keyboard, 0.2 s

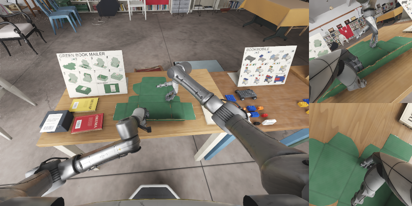R 59 618 616, -80 58 14, 57 81 -10, 102, tips 9 -10 133, 24 107 136, 6 109 136, -12 112 132. L -50 633 393, 20 96 19, -7 21 -97, 32, tips 15 -27 134, 25 -75 136, 7 -75 135, -11 -76 131. Base. Head 0 50. Camera 680, 0 77 64, 100 0 0

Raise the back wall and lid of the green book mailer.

R> z2 index 0 2 -1 middle 0 1 0 ring 0 1 -1 L> w1 x1
